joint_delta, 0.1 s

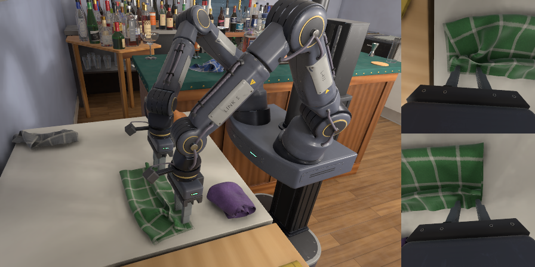R joints -21 59 10 81 -36 53 50, 517 28 796, 7 0 -100, 2 -100 0, 35. L joints -10 42 -18 95 -13 40 8, 513 229 794, 6 0 -100, 4 -100 0, 37. Torso joints 444. Base. Camera 685 681 1301, -37 -79 -49, -91 40 4

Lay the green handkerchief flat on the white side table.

R501501502499502497500486 L499502500498501500501490
